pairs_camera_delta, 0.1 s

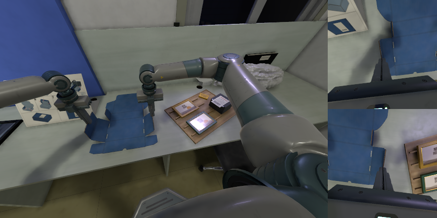R -70 29 661, 0 69 72, 99 -12 12, 2. L -426 70 618, -1 69 72, 99 -11 12, 2. Base. Head -20 46. Camera 611, 0 -69 -72

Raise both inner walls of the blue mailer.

R: position x=+1 y=+1 z=+2 rotation rx=-0.1 ry=-0.3 rz=+0.2 grip=+34 | L: position x=-2 y=+3 z=+2 rotation rx=-0.1 ry=+0.3 rz=-0.2 grip=+37 | base forward=+0 left=+0 turn_left=+0.0
